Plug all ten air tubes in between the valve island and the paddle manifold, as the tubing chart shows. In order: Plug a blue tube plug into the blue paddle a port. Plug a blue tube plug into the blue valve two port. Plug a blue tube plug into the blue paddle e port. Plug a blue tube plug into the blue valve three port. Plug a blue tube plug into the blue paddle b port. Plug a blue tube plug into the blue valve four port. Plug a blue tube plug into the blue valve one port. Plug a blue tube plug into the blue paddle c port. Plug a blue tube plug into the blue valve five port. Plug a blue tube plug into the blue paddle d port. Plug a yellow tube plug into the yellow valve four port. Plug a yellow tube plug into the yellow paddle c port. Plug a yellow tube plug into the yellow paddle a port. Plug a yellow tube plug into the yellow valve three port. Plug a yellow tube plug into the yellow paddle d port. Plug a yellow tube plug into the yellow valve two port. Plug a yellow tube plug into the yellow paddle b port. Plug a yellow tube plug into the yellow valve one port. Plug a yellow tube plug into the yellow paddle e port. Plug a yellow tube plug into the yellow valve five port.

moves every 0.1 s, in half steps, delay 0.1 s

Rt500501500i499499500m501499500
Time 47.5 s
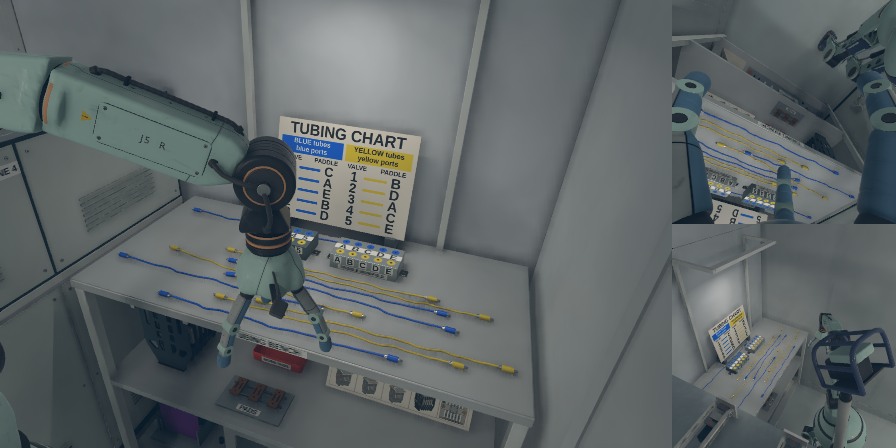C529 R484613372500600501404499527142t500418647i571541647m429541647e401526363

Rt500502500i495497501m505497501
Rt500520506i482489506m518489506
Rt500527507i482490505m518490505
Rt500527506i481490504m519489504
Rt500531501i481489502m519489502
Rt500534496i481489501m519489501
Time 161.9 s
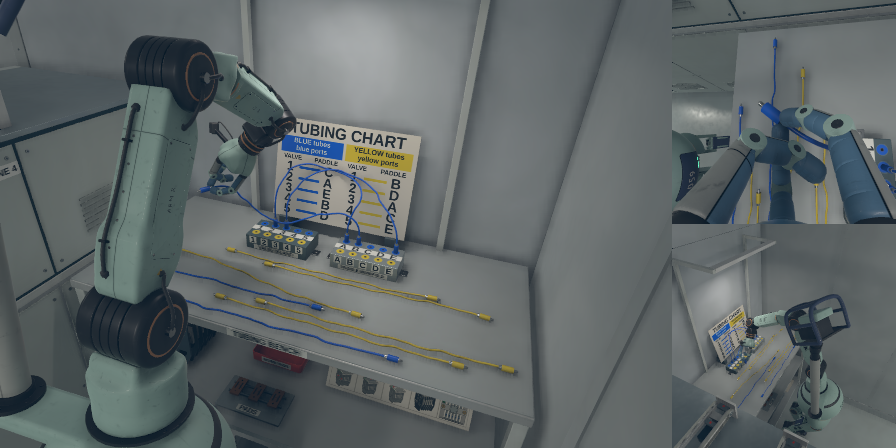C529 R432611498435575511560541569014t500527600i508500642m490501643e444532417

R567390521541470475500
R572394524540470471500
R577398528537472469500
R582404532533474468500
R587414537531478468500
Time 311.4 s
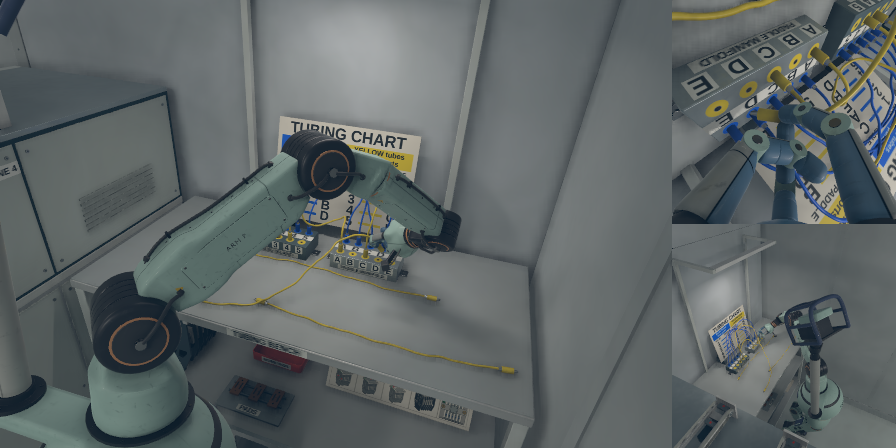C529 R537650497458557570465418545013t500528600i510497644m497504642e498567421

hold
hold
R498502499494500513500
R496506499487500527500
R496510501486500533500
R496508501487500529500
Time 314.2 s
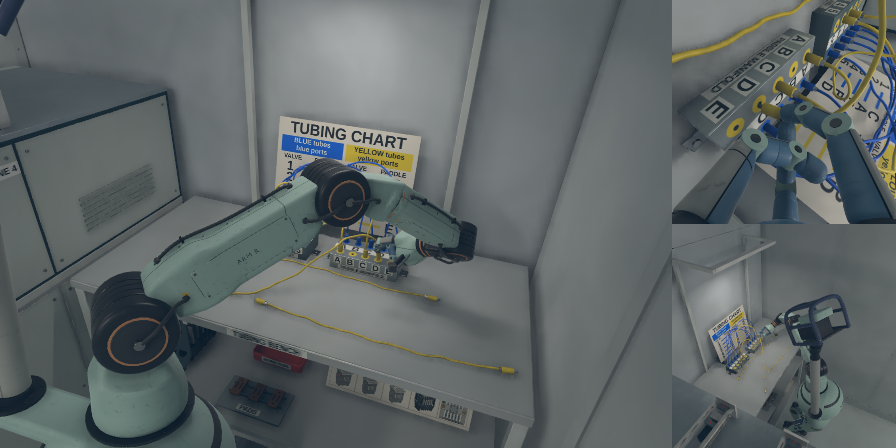C529 R539654495444551565486417554014t500528600i511498645m498505641e505580422

hold
hold
R502504501
R502506501
R502510501
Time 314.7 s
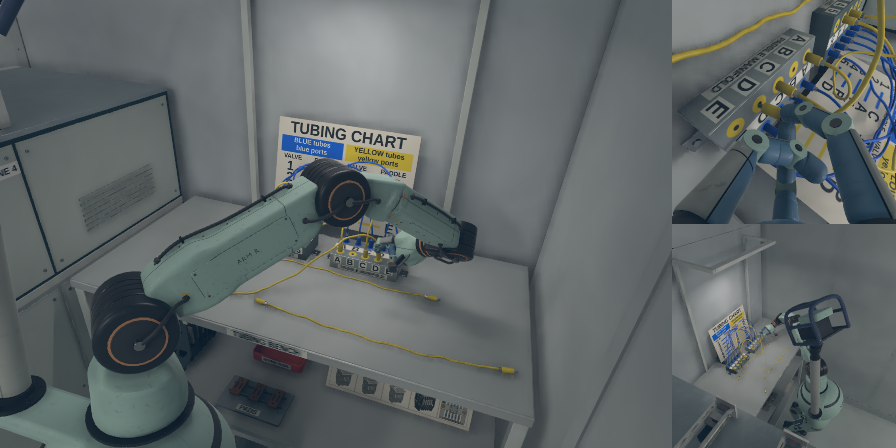C529 R539654495444551565486417554014t500528600i511498645m498505641e505580422

R503514499
R503520499500500500500
R503522499
R502520501
R501516503t500500502
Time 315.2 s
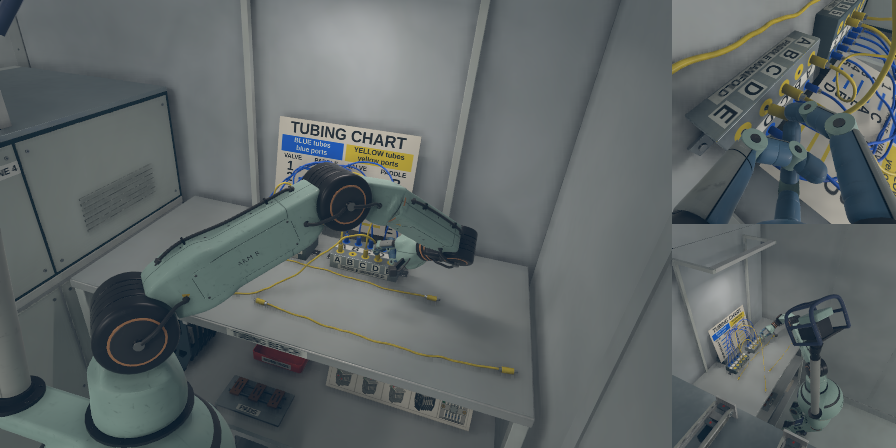C529 R539656494443551565486417553015t500528600i511502646m502506639e506582422

R499504502t500499500
Rt500499499
R499498502
hold
R500500500
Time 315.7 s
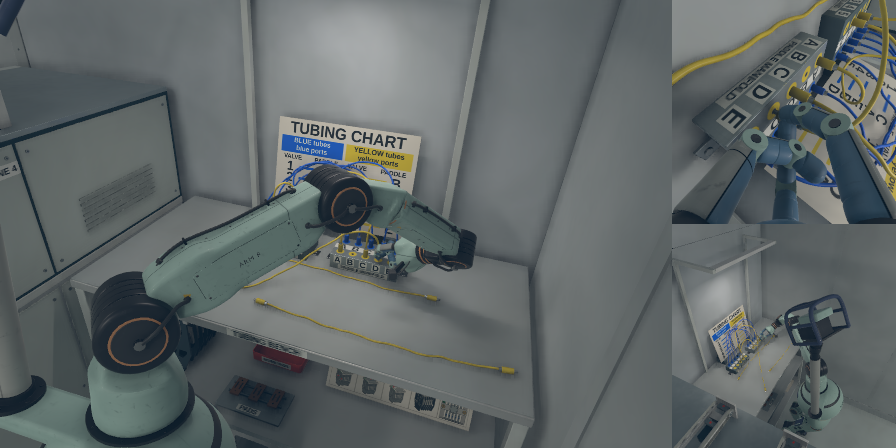C529 R539658494443551565486417554011t500527600i510497644m501503638e506583422

Rt500501501
R503500497
R504498493t500501502
R502494492497500489500
R499486497494502473500
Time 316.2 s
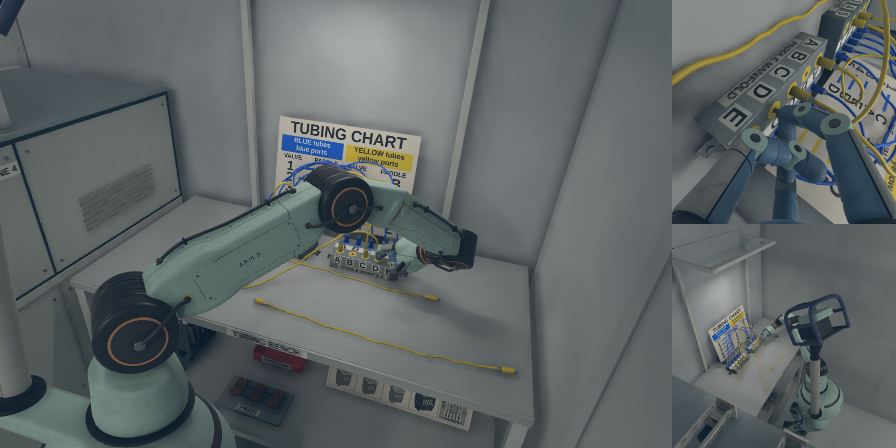C529 R540658494444551565486417553011t500528601i509497644m501503638e507582422

R496480501490502464500t500500499
R495480503491502462500t500499498
R497486503494502473500
hold
R500500500497500497500
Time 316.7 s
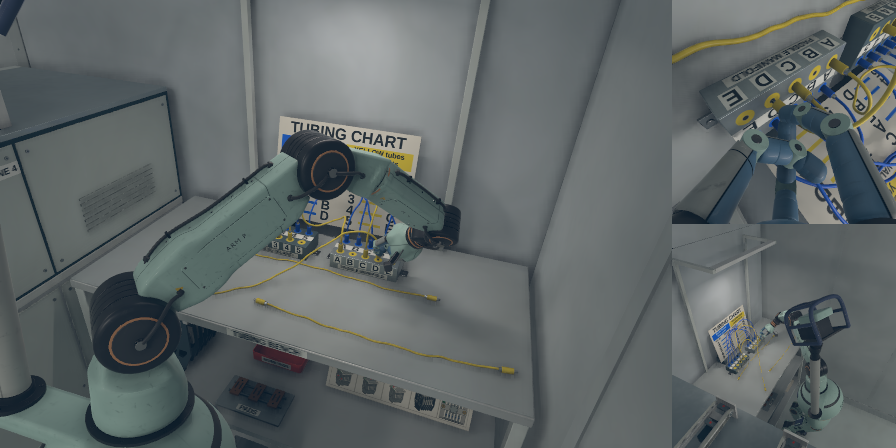C529 R539654494462569562464427559011t500528600i509497644m501503638e497566422

Rt500500501
R499498502500500500500i495506500m500498502
Rt500501502i507512503m484506508
R500500500t500501502
Rm486506505
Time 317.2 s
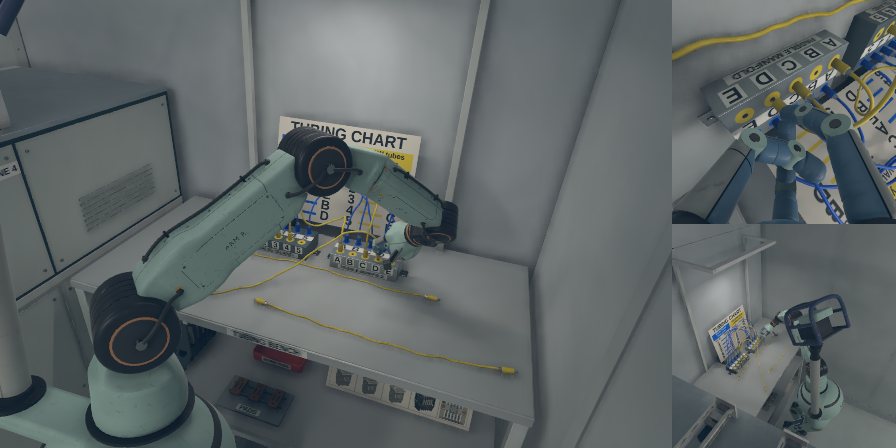C529 R539654494463569561464428559012t500528601i510501645m498503641e497566422

Rt500500498m492504502
Rm496502501
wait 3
Rt500500501
Rt500500502
Rt500500502
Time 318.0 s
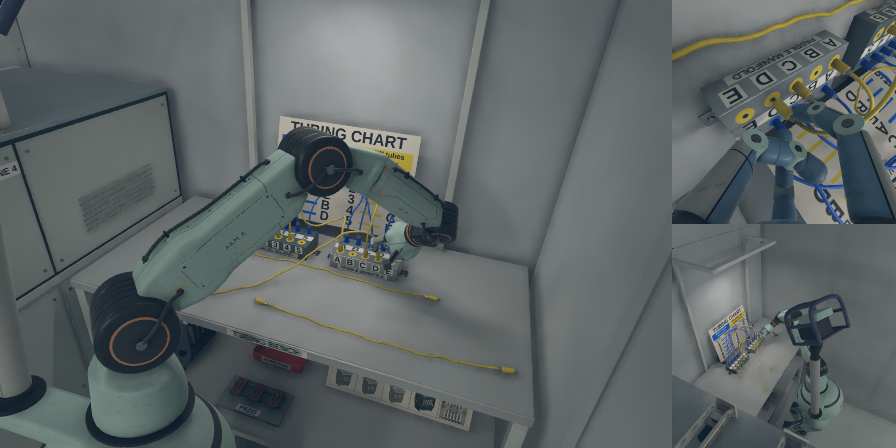C529 R539654494463569561464428559028t500528602i516509647m484510647e497566422

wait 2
R497500503
R494500506
R493500510
R493500510
R494500506
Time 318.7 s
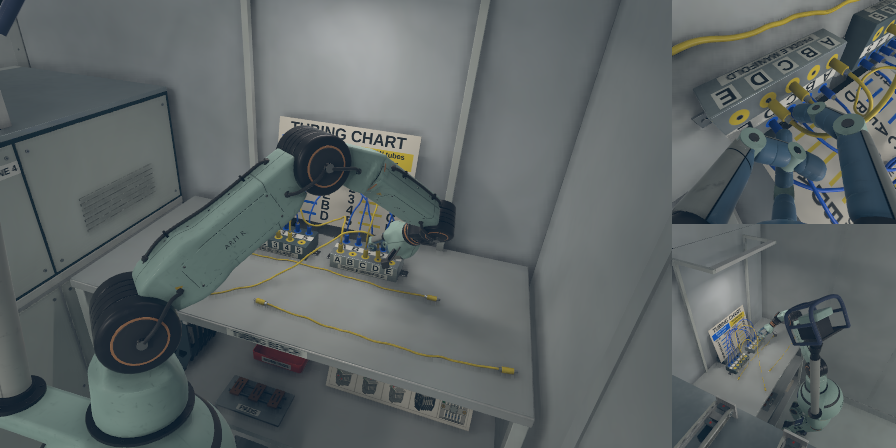C529 R538654495463569561464428559028t500528602i516509647m484510647e496565423

R497500503
hold
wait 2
Ri497498500m503498500
Ri484491491m515491492
Rm516491491
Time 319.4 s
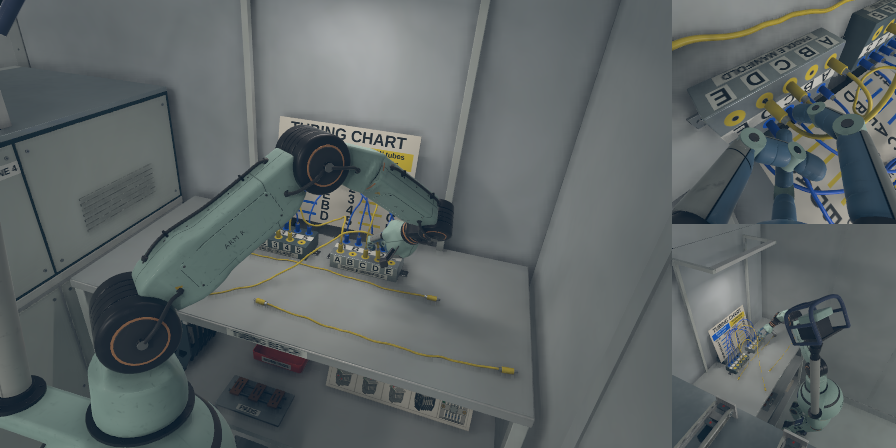C529 R538654496463569561464428559026t500528602i515508647m485509647e496565423

Ri484491490m515491490
Ri484493489m515493489
Ri484495489m516494489
Ri485496490m516496490
Rt500500499i485498492
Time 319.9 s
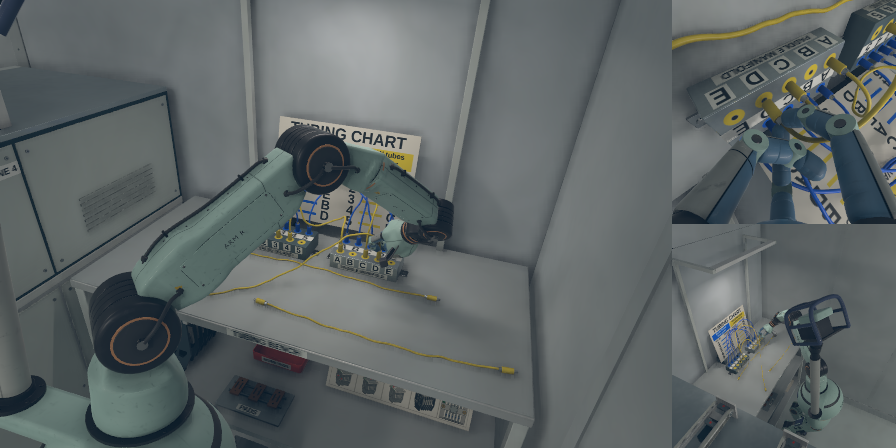C529 R538654496463569562464428559014t500528602i508501641m491501641e496565423

Rt500500498
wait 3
Rt500500501i488497496m512497496
Ri483496489m516496490
Rt500500502
hold
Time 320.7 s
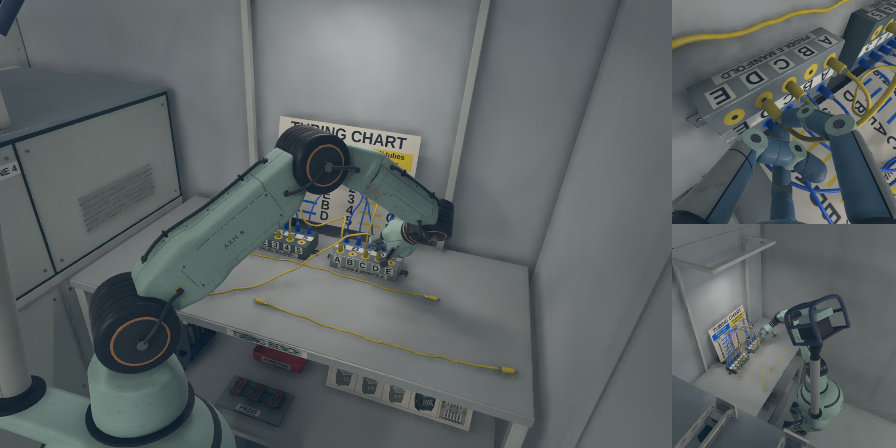C529 R538654496463569562464428559015t500528601i508501642m491501643e496565423

hold
Rt500500499
Rt500499498
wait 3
R499498502
R498492506
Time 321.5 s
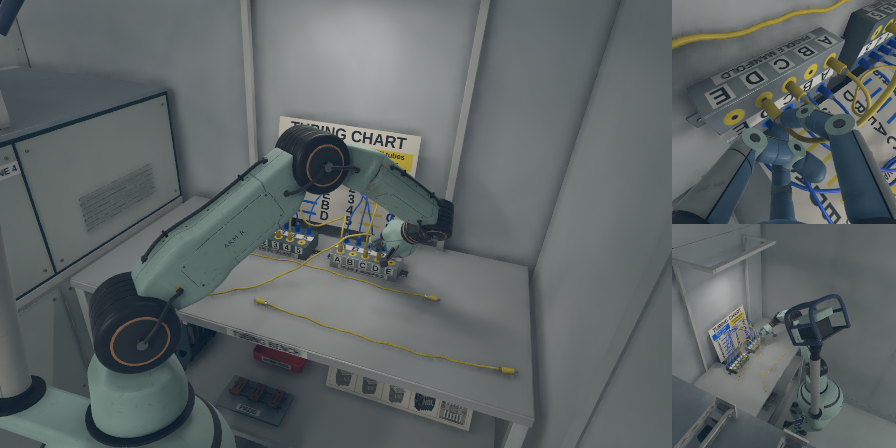C529 R538654496463569562464428559013t500527600i508500641m491500641e496565423

R499484504
R499480502t500501502
hold
R500496500t500500499i485497490m515497491
hold
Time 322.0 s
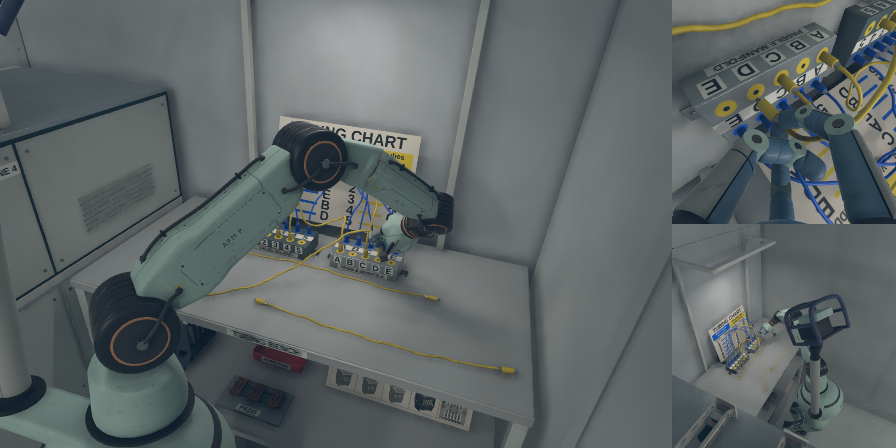C529 R537651497463569561464428559013t500528602i507499640m492499641e494564423

hold
hold
Ri490500497m511500497
Rt500501501i483499490m517499490
hold
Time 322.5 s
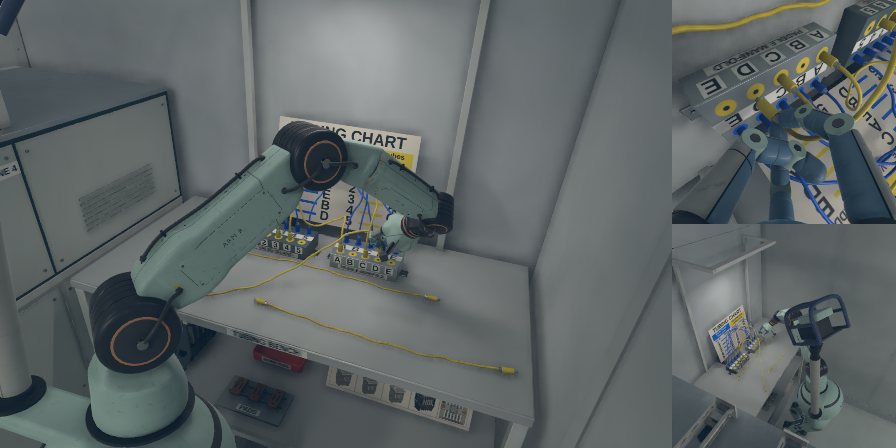C529 R537651497463569561464428559013t500527600i508499641m492498641e494564423

Rt500501502i482498488m517498489
hold
Rm517499490
Rt500499499
hold
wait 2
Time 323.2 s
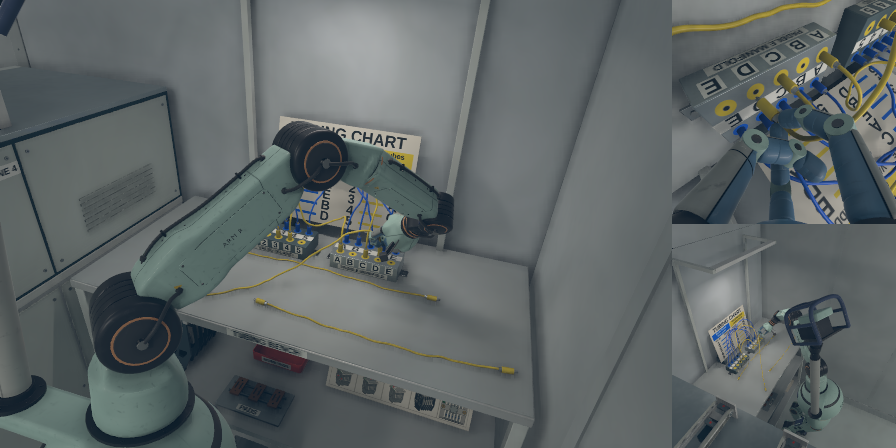C529 R537651497463569561464428559012t500528601i507499640m492498641e494564423

hold
R496500499
R492500498
R494504498
R498506499
R500510500
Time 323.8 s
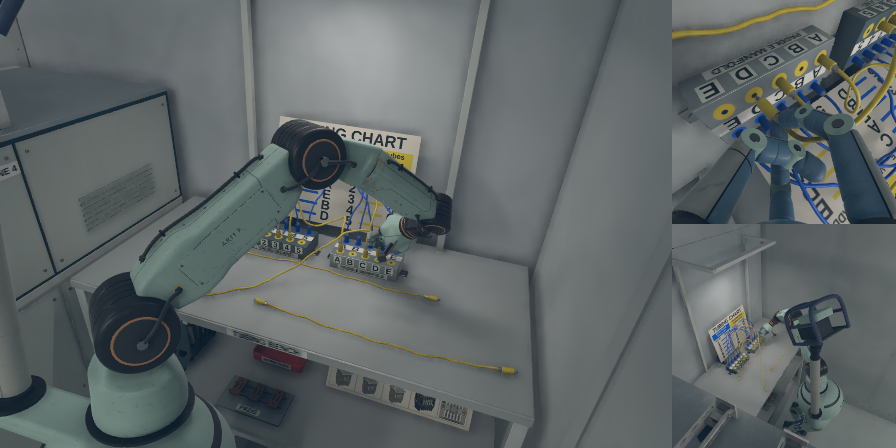C529 R536651496463569562464428559012t500527601i507499640m492498641e494563423

R500510500
R503508499501500504500
R505504497501500509500
R504502499501500509500
hold
